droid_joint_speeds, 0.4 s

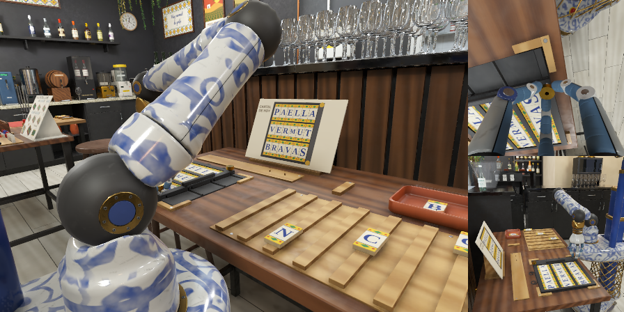R joints 9 51 87 116 -56 71 -35, 303 311 35, 1 1 -100, -71 70 0, 20, tips 0 -15 147, 16 10 146, -17 10 146. Torso joints 390. Base. Camera -63 -344 291, 68 69 -25, 70 -71 -4

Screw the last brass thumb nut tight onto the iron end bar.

[-0.01, 0.01, -0.03, 0.02, -0.02, -0.03, 0.01, 0.96, 0.000, 0.000, 0.000, 0.000, 0.000, 0.000, 0.000, 0.000, 0.000, 0.000, 0.000, 0.000, 0.000]
